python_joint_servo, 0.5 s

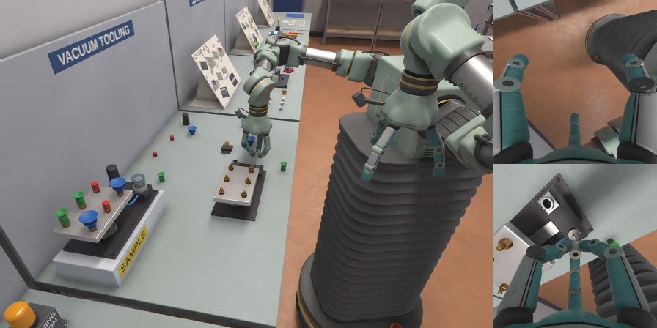R joints 98 26 -100 102 -115 99 36, 484 -90 107, 0 0 -100, -99 -15 0, 13, tips 0 -13 146, 13 8 146, -13 7 146. L joints 134 69 -85 127 -110 152 -85, 268 327 345, 0 0 -100, 0 -100 0, 142, tips 0 82 147, 71 -41 147, -71 -41 147. Torso joints 372. Base. Camera 611 817 700, -8 -81 -57, -100 10 1
right.servo_j([1.712, 0.452, -1.742, 1.776, -2.000, 1.727, 0.622])
right.gripper.move(0.013)
right.move_thumb(0.000, -0.013, 0.146)
right.move_index(0.013, 0.008, 0.146)
right.move_middle(-0.013, 0.007, 0.146)
left.servo_j([2.338, 1.197, -1.485, 2.214, -1.920, 2.650, -1.475])
left.gripper.move(0.142)
left.move_thumb(0.000, 0.082, 0.147)
left.move_index(0.071, -0.041, 0.147)
left.move_middle(-0.071, -0.041, 0.147)
torso.move(0.372)
base.move(0.000, 0.000, 0.000)

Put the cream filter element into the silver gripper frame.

right.servo_j([1.679, 0.444, -1.776, 1.761, -2.013, 1.675, 0.484])
right.gripper.move(0.000)
right.move_thumb(0.000, -0.001, 0.140)
right.move_index(-0.002, -0.001, 0.137)
right.move_middle(0.002, -0.001, 0.137)
